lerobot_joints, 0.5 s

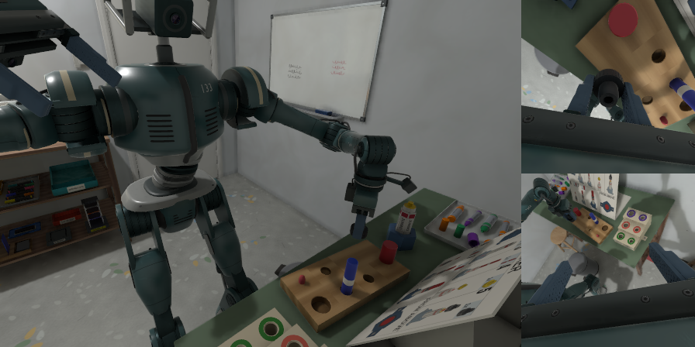R joints 82 68 -22 126 -65 92 27, 335 -211 449, 47 57 -68, 68 -72 -13, 110. L joints 52 51 -49 101 -111 103 68, 459 287 95, 0 0 -100, 48 -88 0, 39. Torso joints 384. Base. Camera 738 -234 496, -72 55 -43, 60 80 2
{"right_j1.pos": 81.9, "right_j2.pos": 68.0, "right_j3.pos": -22.3, "right_j4.pos": 125.8, "right_j5.pos": -65.0, "right_j6.pos": 92.3, "right_j7.pos": 26.9, "right_grip.pos": 100, "left_j1.pos": 51.6, "left_j2.pos": 50.8, "left_j3.pos": -48.6, "left_j4.pos": 101.4, "left_j5.pos": -111.1, "left_j6.pos": 103.4, "left_j7.pos": 68.4, "left_grip.pos": 36, "t1.pos": 384.4, "forward.pos": 0.0, "left.pos": 0.0, "turn_left.pos": 0.0}

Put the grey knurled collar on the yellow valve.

{"right_j1.pos": 82.0, "right_j2.pos": 67.9, "right_j3.pos": -22.3, "right_j4.pos": 125.8, "right_j5.pos": -65.0, "right_j6.pos": 92.4, "right_j7.pos": 26.9, "right_grip.pos": 100, "left_j1.pos": 61.6, "left_j2.pos": 57.1, "left_j3.pos": -52.5, "left_j4.pos": 96.7, "left_j5.pos": -103.6, "left_j6.pos": 104.1, "left_j7.pos": 108.3, "left_grip.pos": 32, "t1.pos": 384.2, "forward.pos": -0.1, "left.pos": 0.0, "turn_left.pos": 0.0}
